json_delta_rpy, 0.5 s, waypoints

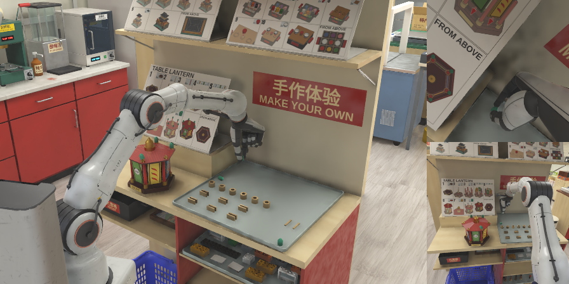R 785 -318 82, -1 1 -100, 95 -31 -1, 1, tips 21 51 176, 23 83 177, 10 64 89, -14 60 80, -31 59 72. Base. Camera -814 -572 831, 90 21 -39, 22 -97 0

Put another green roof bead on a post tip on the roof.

{"arm": {"position": {"x": -93.2, "y": 71.2, "z": 38.3}, "rotation": {"roll": -0.1, "pitch": -0.2, "yaw": 11.9}, "grip": 0.00, "thumb": {"thumb_x": 1.0, "thumb_y": 10.1, "thumb_z": -3.0}, "index": {"index_x": 1.4, "index_y": -9.9, "index_z": -3.1}, "middle": {"middle_x": -0.1, "middle_y": -0.7, "middle_z": 0.3}, "ring": {"ring_x": -0.2, "ring_y": 0.2, "ring_z": -0.1}, "little": {"little_x": 0.7, "little_y": -0.4, "little_z": 0.4}}, "base": {"forward": -0.1, "left": -0.1, "turn_left": 0.0}}
